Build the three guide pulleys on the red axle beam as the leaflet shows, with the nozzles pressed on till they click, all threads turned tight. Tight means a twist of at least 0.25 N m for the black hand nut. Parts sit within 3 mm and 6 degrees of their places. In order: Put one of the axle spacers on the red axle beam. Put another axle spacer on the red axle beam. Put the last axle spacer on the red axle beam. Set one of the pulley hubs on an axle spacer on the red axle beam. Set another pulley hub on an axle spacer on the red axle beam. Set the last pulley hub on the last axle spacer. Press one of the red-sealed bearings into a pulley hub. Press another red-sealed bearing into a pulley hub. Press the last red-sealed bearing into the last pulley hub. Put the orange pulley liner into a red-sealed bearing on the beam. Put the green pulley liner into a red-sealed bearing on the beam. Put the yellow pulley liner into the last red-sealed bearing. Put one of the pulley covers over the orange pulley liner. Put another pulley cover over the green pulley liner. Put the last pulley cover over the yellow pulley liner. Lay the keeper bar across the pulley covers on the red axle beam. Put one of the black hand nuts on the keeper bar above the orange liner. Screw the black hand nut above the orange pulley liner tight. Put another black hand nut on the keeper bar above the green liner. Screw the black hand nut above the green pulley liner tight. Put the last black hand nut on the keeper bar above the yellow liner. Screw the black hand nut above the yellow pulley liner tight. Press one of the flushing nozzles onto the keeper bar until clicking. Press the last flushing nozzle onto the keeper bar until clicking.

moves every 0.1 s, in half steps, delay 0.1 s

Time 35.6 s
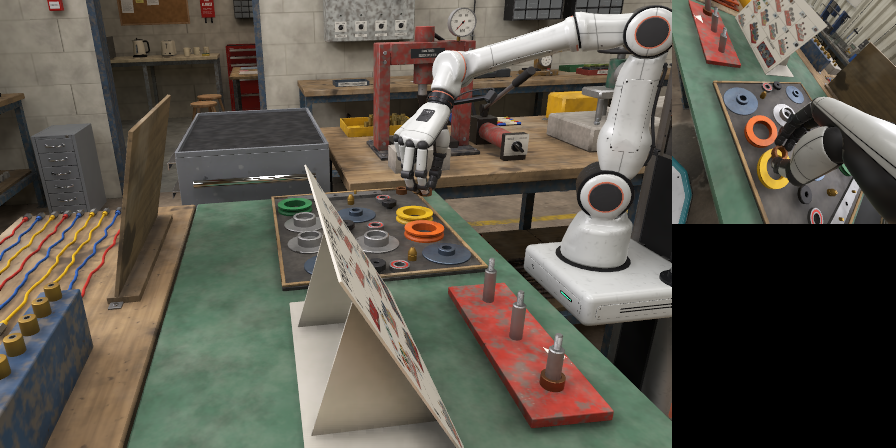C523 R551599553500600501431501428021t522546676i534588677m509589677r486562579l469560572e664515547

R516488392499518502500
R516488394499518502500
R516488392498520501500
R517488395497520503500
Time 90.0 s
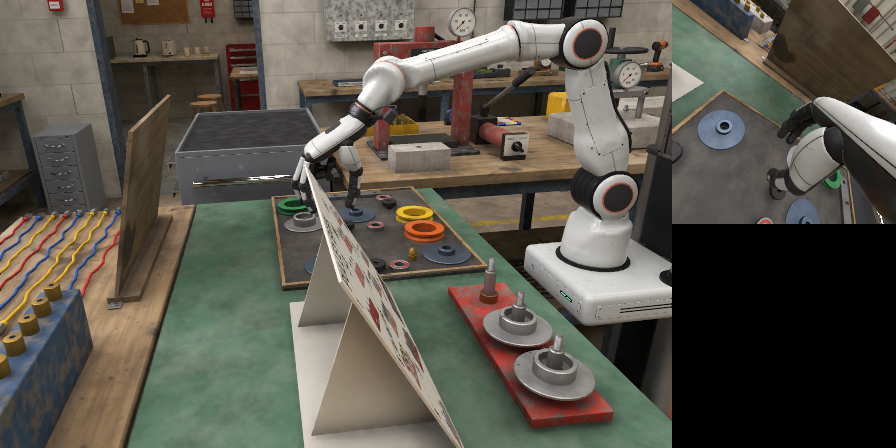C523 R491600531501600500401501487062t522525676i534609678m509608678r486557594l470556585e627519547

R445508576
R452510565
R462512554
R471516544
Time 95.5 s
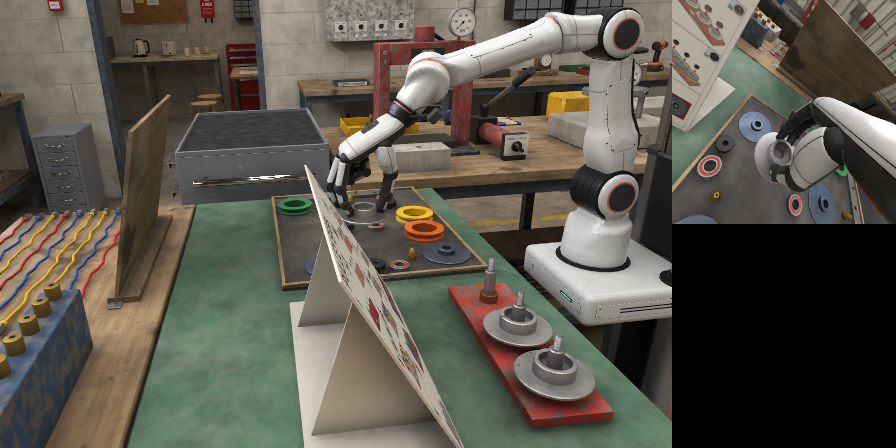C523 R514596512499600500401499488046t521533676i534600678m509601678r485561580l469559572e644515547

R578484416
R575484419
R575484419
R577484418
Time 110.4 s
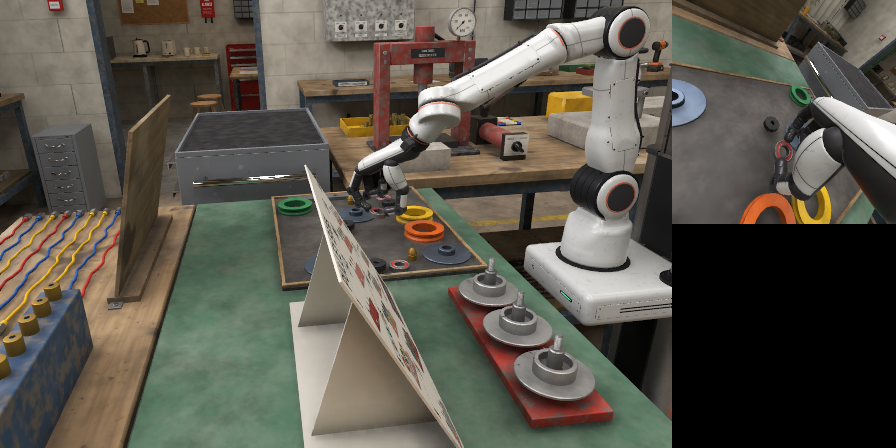C523 R521611541499600500416499555019t524538655i524594656m510563590r486559580l469559573e648515548

R536474396501492498500
R538480394498492499500t501511496i501491497
R538484396498490499500
R538484394499488498500
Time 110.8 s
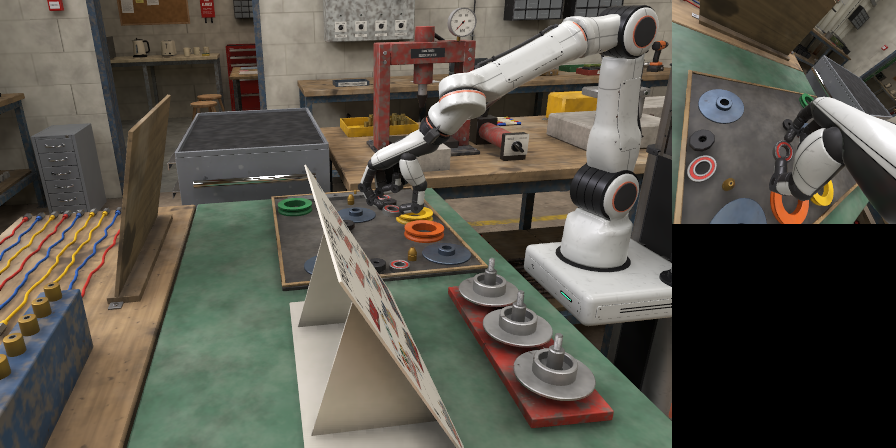C523 R528604519499600501413499550020t524538655i524594656m509564589r486561579l469559572e652514548

R537484392499486498500
R537484392499484498500
R538484394497482497500
R538484394497478497500
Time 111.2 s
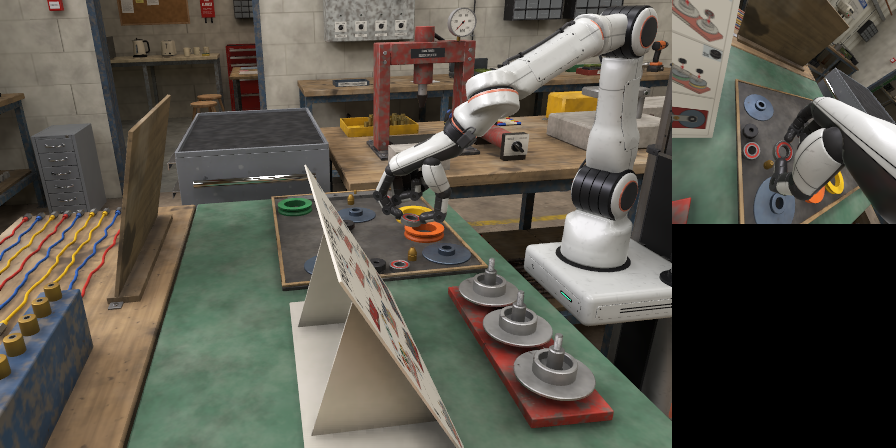C523 R536600496499600501409498541020t524538655i524594656m509564589r486561579l469559572e651514546

R536484394499478498500
R536486394498478499500
R538486394496478499500
R540486395496478499500
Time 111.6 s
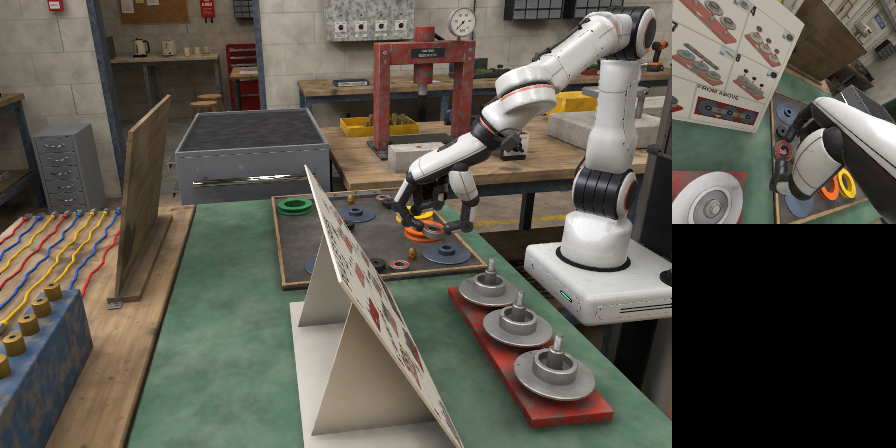C523 R544597473499600501404499527020t524538655i524594656m509564589r486561579l469559572e648515542

R538486394498478499500
R541488393499480498500
R541488393497482497500
R540490395496482499500
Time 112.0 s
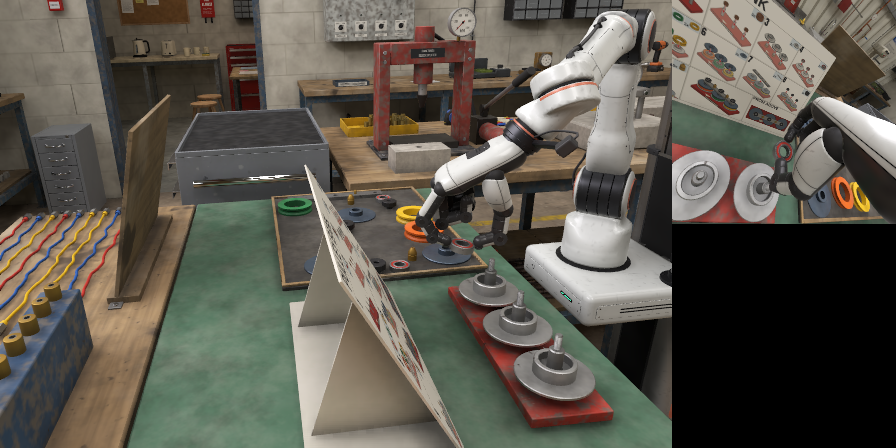C523 R552594450499600501401499512020t524538655i524594656m509564589r486561579l469559572e645516534

R540490397498484499500
R542490397498486499500
R539492405498486499500
R535494414496488499500
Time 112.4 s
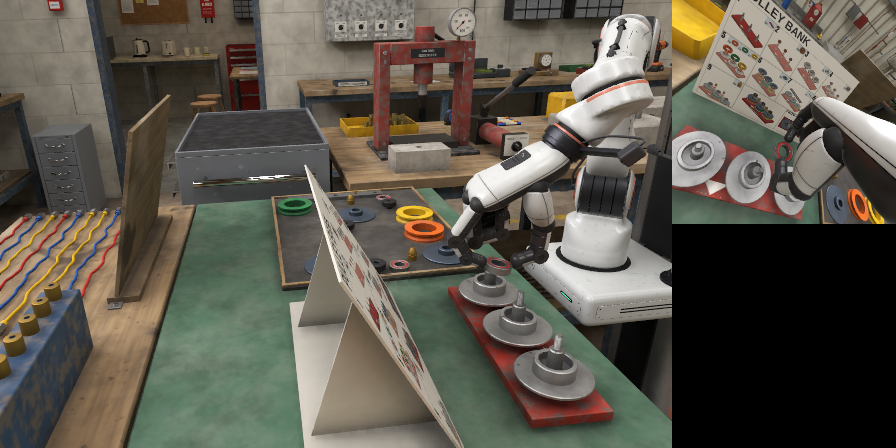C523 R561592427500600501400500500020t524538655i524594656m509564589r486561579l469559572e642520522

R530496425496490499500
R527498433498490499500
R524502444498492499500
R520504452496494499500
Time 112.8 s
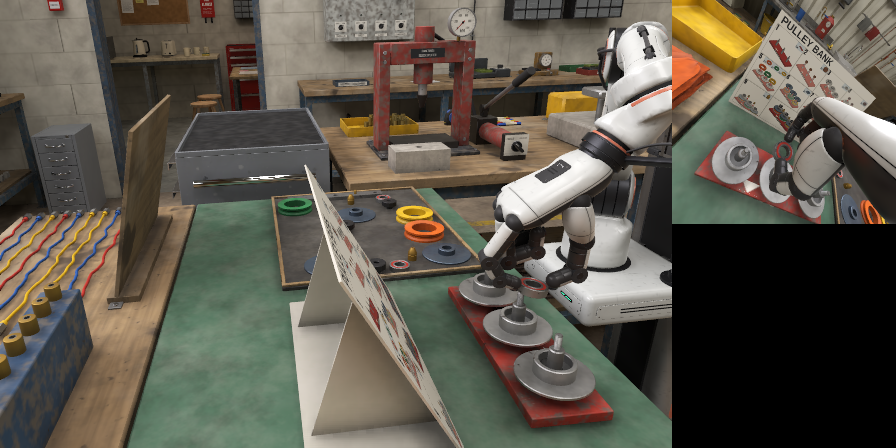C523 R568592409500600501400500492020t524538655i524594656m509564589r486561579l469559572e640524512

R515506463496494501500
R513508470
R510510478498498499500
R509510484500498500500
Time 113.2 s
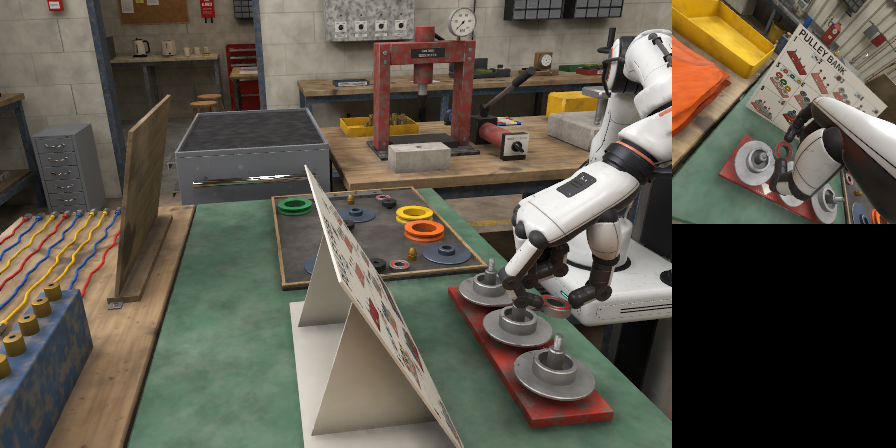C523 R571593400500600500401500488020t524538655i524594656m509564589r486561579l469559572e640528506

R507510491500498500500
R504510495498498499500
R501506498
R499504502
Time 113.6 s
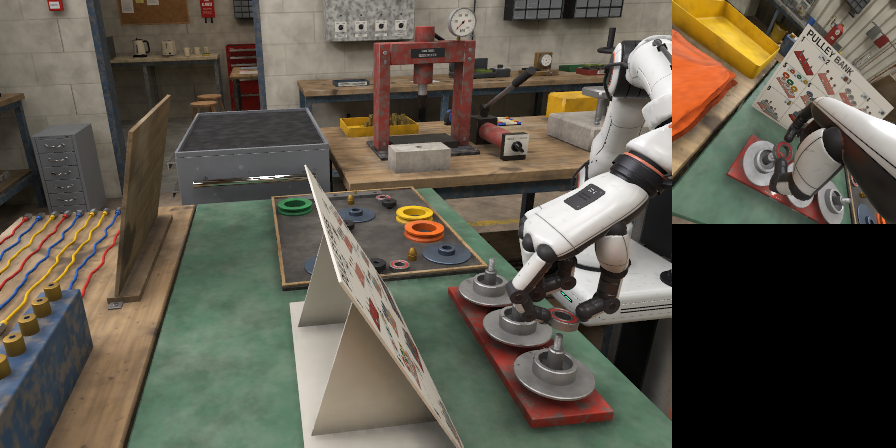C523 R572596397500600500401500487020t524538655i524594656m509564589r486561579l469559572e640529504

hold
R501498502
hold
Rt502512495i501492498
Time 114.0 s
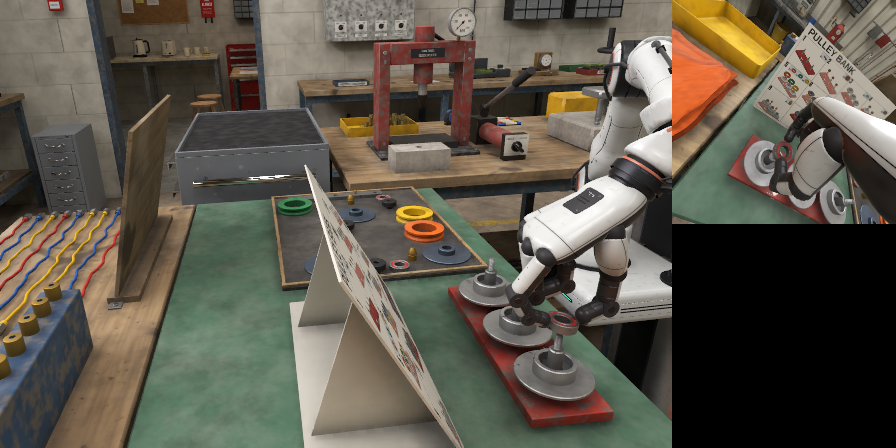C523 R572597397500600500401500487020t524538655i524594656m509564589r486561579l469559572e640529504

R501498502
hold
hold
R501498504
hold
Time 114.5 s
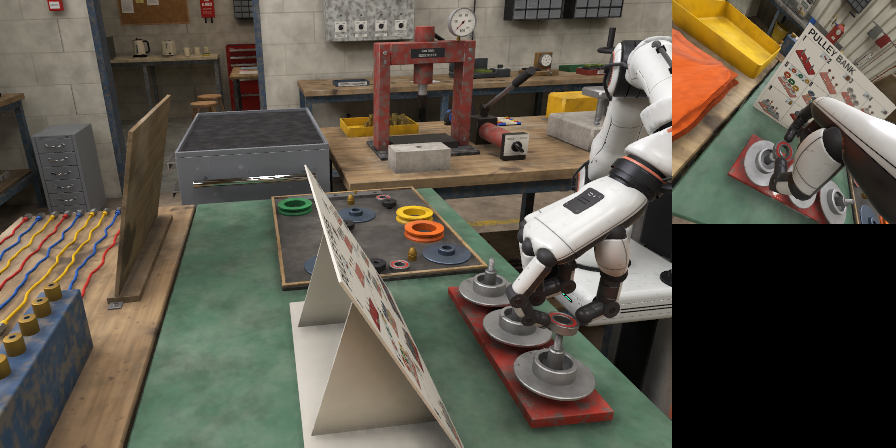C523 R572597397500600500401500487019t524539655i524595656m509564589r486561579l469559572e640529504

hold
hold
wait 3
R499516502495500488500
R499532504490500478500
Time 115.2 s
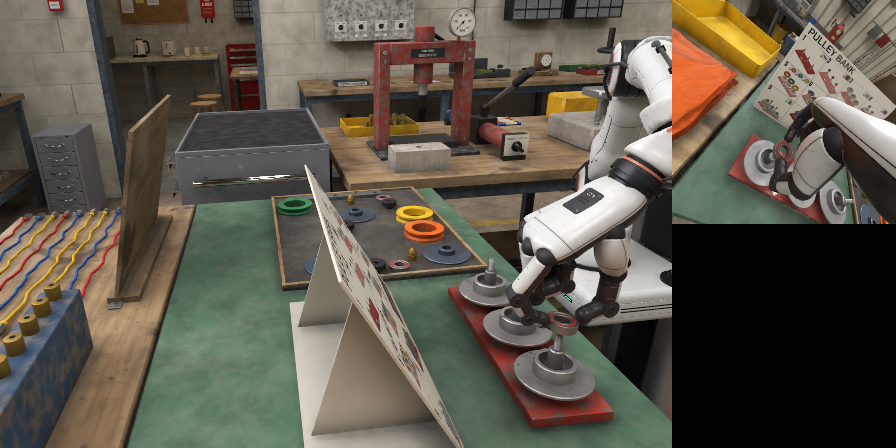C523 R573597397501600499401501487019t524539655i524595656m509564589r486561579l469559572e640529504

R496536505492500485500
R499528504
R501524502
R501516502
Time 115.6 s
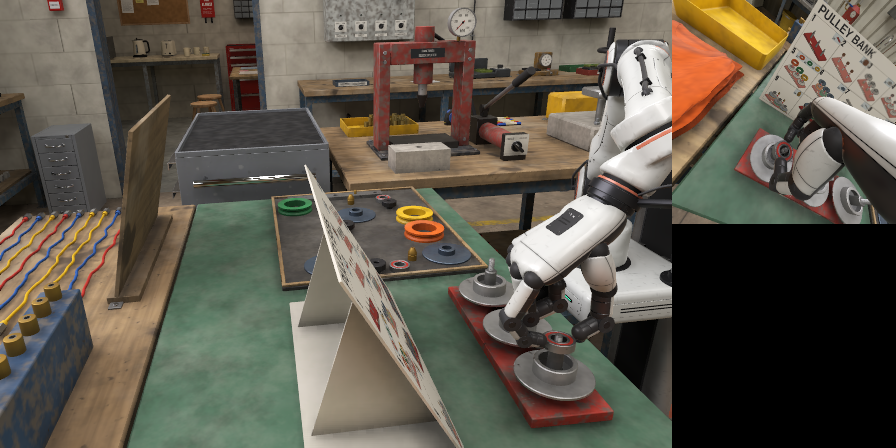C523 R573605397510599495401509487019t524539655i524595656m509564589r486561579l469559572e638529505

R501508502
hold
hold
hold
R501508502
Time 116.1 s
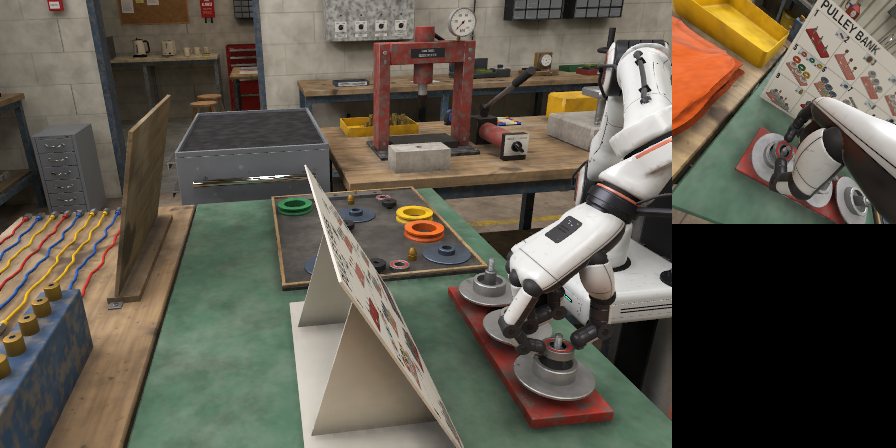C523 R572607397510599495401509487019t524539655i524595656m509564589r486561579l469559572e638529505

R501520502
R501524502
R501518502
R501508502
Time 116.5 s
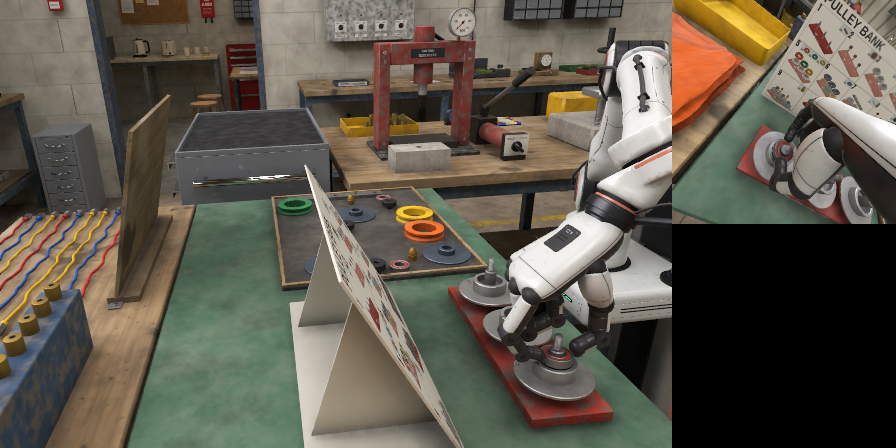C523 R572611397510599495401509487019t524539655i524595657m509564589r486561579l469559572e638529504

hold
hold
R501504502t500506498i501496499
R501500502t501500500i500499500
Rt500499500i500501500
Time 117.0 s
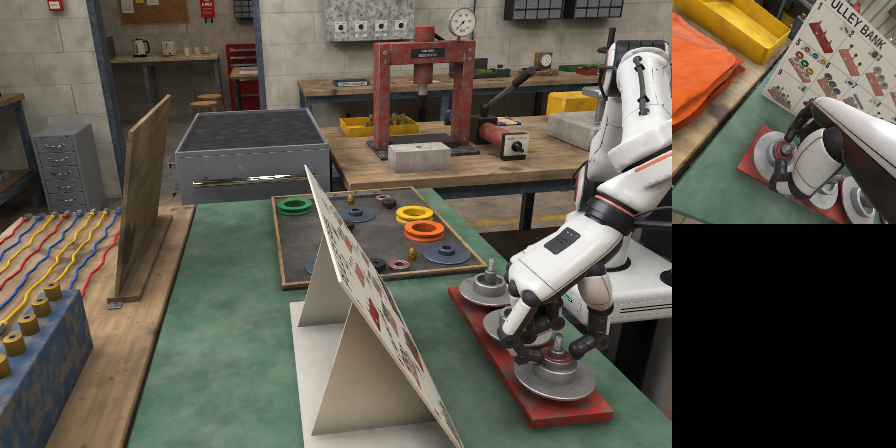C523 R572611397509599495401509487020t524538655i524595656m509564589r486561579l469559572e638529504

R501498502t500498500i500502500
R501496502t499497500i499503500
R501494502t499496500i499503500
Rt499496500i499505501m500498506r500498505l501498504
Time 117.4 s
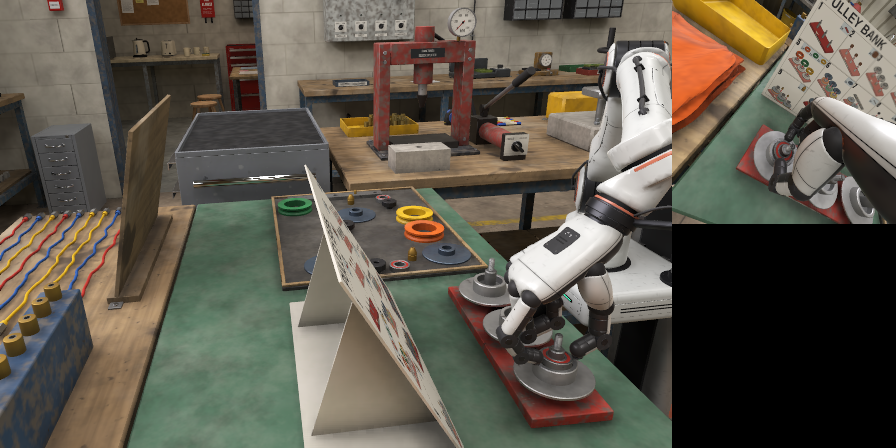C523 R572611397510599495401509487022t524537655i524597656m509564589r486561579l469559572e637529504

Rm500499508l500498504
Ri500502500m499500508r500496506l501497508
Rm499500508r500499508l500499505
Ri500499500m500499507r500499506l500500505
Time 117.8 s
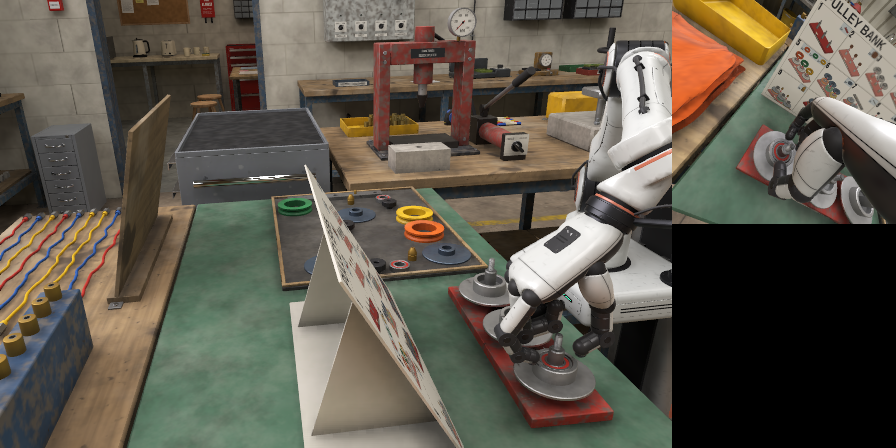C523 R572611397510599495401509487028t523533655i523601657m509563597r486558585l469557577e638529504

R501498502m500499506r500501505l500500502
R501494502r500500503l501500502
R501472502r500500503l501500502
R501446504t500499501i500501501l501500502
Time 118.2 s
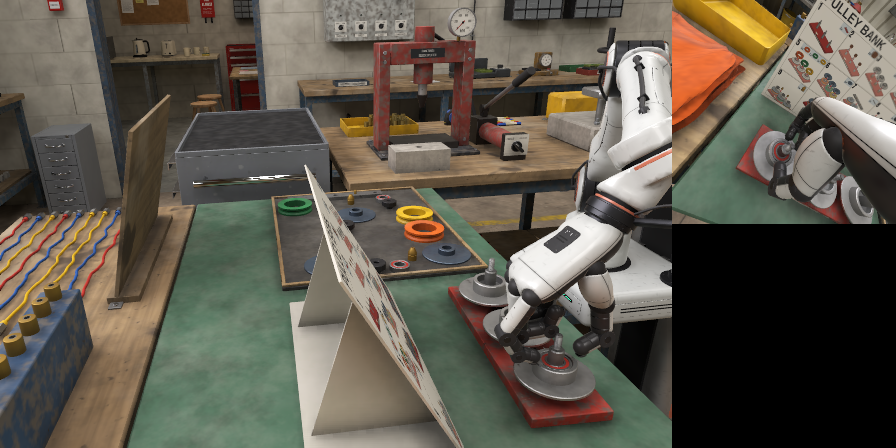C523 R573610397510599495401509487027t523533655i523600657m509562605r486557592l469556582e638529505

R498428522501500502500l500499502
R491426545504500507500i500501501
R485448575504500507500
R481474596504500507500l501500500
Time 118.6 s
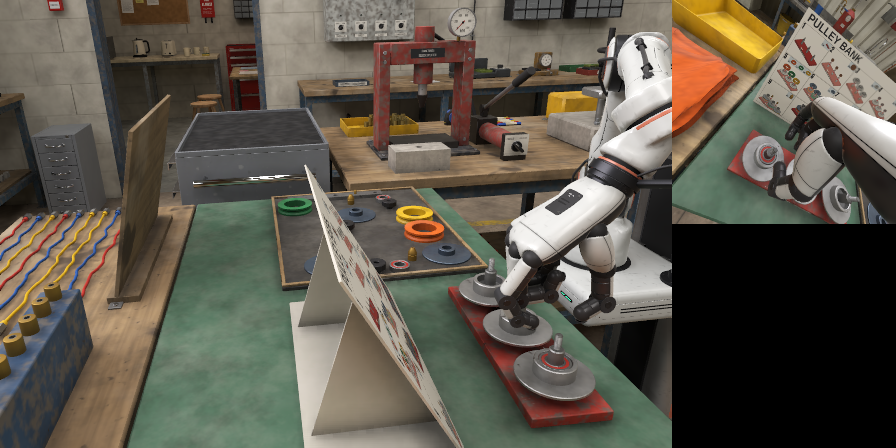C523 R571597402507600496401506487029t523531656i523601658m509562605r486557594l469556584e639526509

R480494609506500508500
R480500609506500510500
R480504609
R478502608
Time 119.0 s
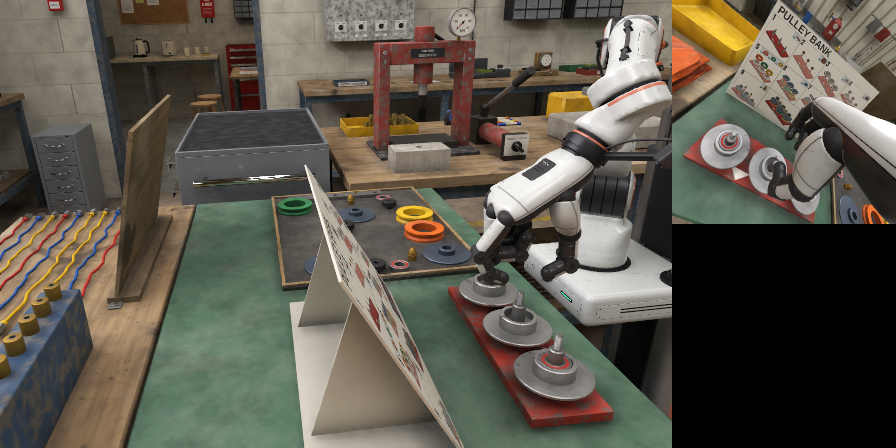C523 R567594424501600499401500487029t523531656i523602658m509562605r486557594l470556584e644518526

R477504610
R477504610
R478506608
R478506606
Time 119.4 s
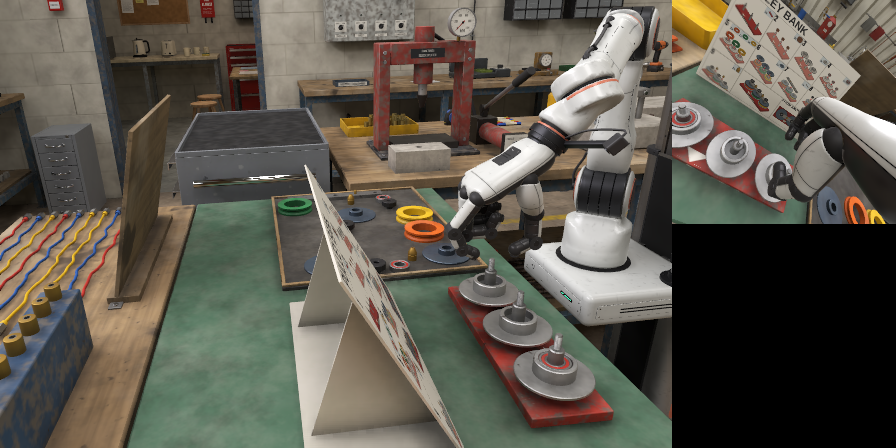C523 R562595447500600499401500487029t523531656i523602658m509562605r486557594l470556584e651515542

R478506606
R477506610
R476506607
R478508608
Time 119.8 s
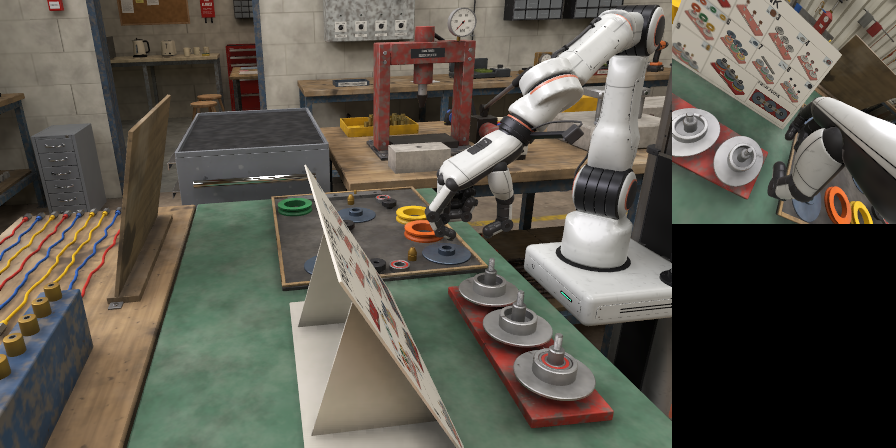C523 R557597470500600499401500487029t523531656i523602658m509562605r486557594l470556584e660514554

R478510608
R478510606
R478510606502500499500
R478510608
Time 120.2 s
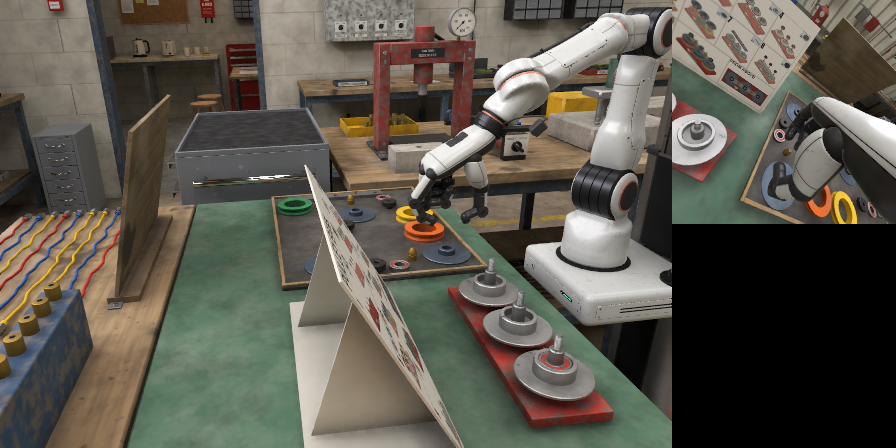C523 R552599494500600499401500487029t523531656i523602658m509562605r486557594l470556584e670516559

R476512607
R476510607
R476510606
R476508606
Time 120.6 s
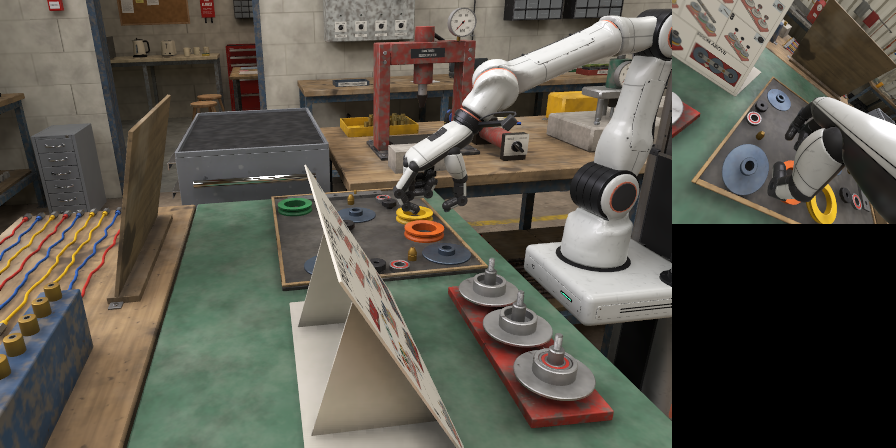C523 R547602517500600499401500486029t523531656i523602658m509562605r486557594l470556584e676517556

R476508606
R478510608
R478510608
R476508607
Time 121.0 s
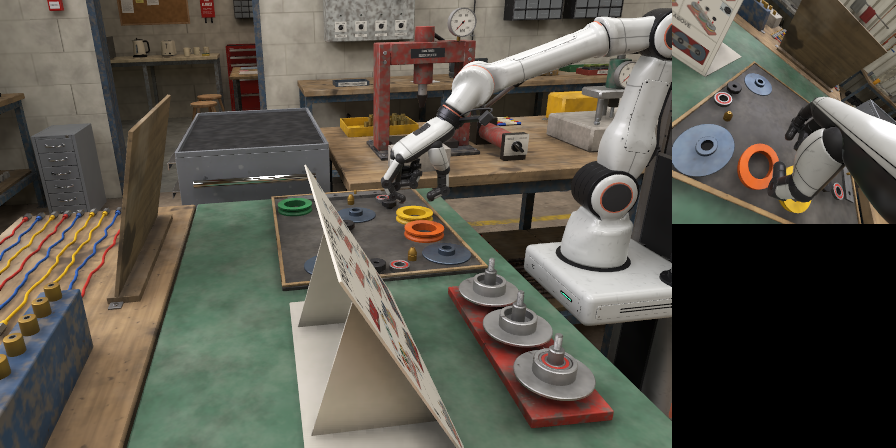C523 R541604544500600499401500486029t523531656i523602658m509562605r486557594l470556584e672516549

R477508604
R476508606
R476506606
R476506606500500500500
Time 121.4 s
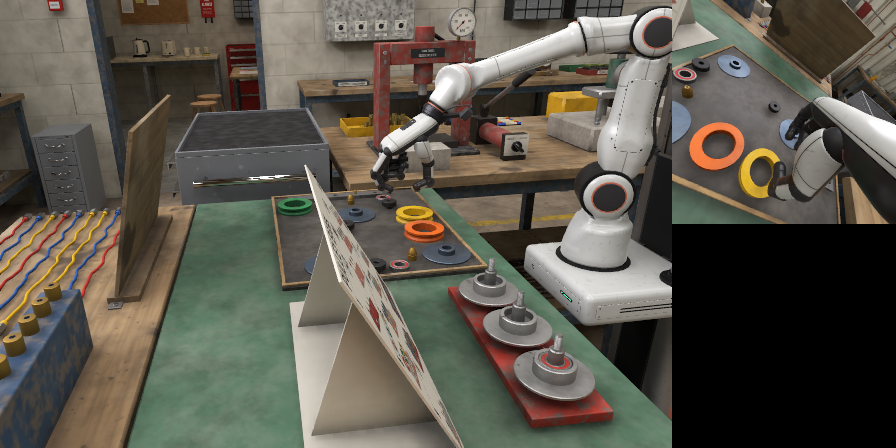C523 R537606564500600499401500487029t523531656i523602658m509562605r486557594l470556584e665515548

R477508602
R480510592
R483512576
R487516561
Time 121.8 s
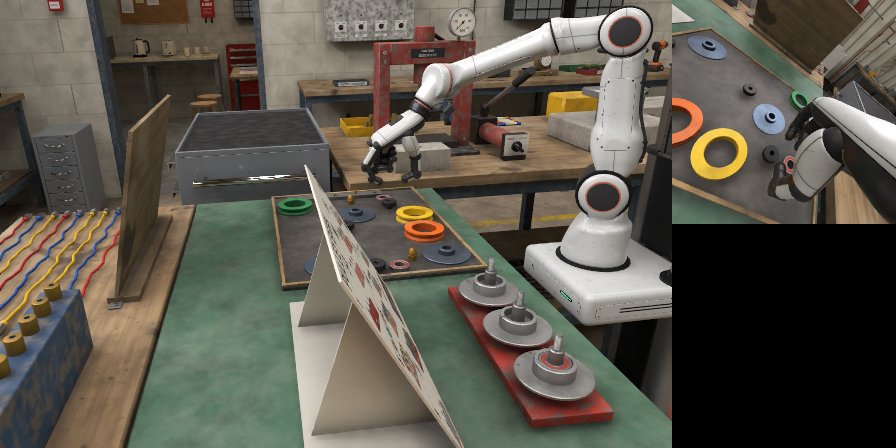C523 R532607586500600499401500486029t523531656i523602658m509562605r486557594l470556584e652514552

R489518545
R493518533
R496516522
R499514512
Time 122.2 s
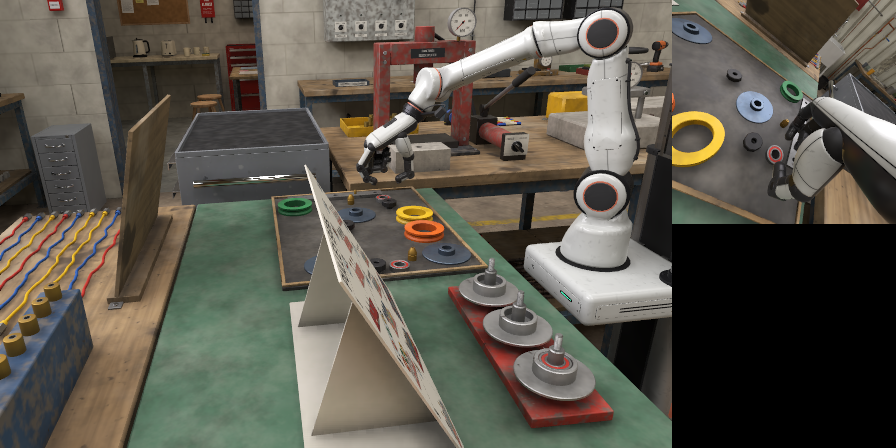C523 R529611597500600499401500486029t523531656i523602658m509562605r486557594l470556584e645515557

R501512504
R502508501
hold
R500500500
